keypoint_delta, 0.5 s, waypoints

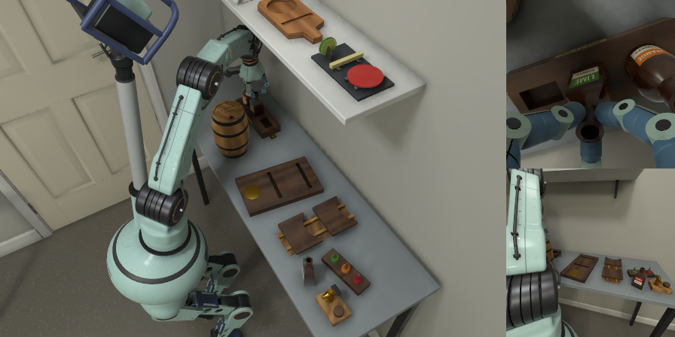R -71 1049 1236, 3 100 0, 37 -1 93, 14, tips 0 -14 146, 11 6 146, -16 10 146. Base. Camera 1176, -6 77 63, 100 7 0

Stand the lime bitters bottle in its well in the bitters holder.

R499508499505500512496500489t500499500i500501500m499501500 B500500500
